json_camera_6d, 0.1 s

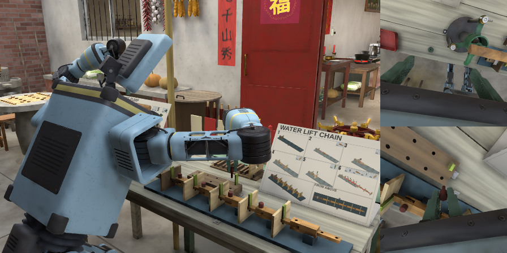R 167 167 1318, 2 96 29, 100 -4 6, 15. L -336 -171 1579, 2 96 28, 77 17 -62, 110. Base. Camera 648, -2 -96 -29
{"right": {"position": [0.167, 0.167, 1.318], "rotation": [-0.072, -0.288, 0.955, 0.997, -0.038, 0.064], "gripper": 0.015}, "left": {"position": [-0.336, -0.171, 1.579], "rotation": [0.644, -0.229, 0.730, 0.765, 0.170, -0.621], "gripper": 0.110}, "base": [0.000, 0.000, 0.000]}

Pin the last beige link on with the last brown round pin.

{"right": {"position": [0.188, 0.149, 1.284], "rotation": [0.006, -0.282, 0.959, 1.000, -0.017, -0.012], "gripper": 0.000}, "left": {"position": [-0.336, -0.171, 1.578], "rotation": [0.644, -0.229, 0.730, 0.765, 0.170, -0.621], "gripper": 0.110}, "base": [0.000, 0.000, 0.000]}
